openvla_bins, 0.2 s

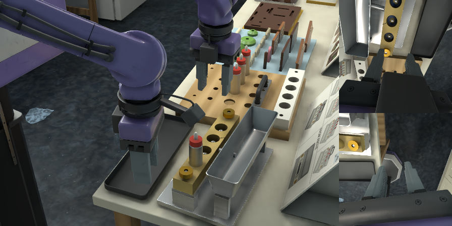R -40 93 797, 3 82 57, -22 56 -80, 37. L 97 -60 1018, 3 82 58, -90 -23 37, 44. Base. Camera 724, -3 -82 -57

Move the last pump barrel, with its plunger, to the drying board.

128 128 128 128 128 128 100 116 149 99 128 130 130 120 128 128 128
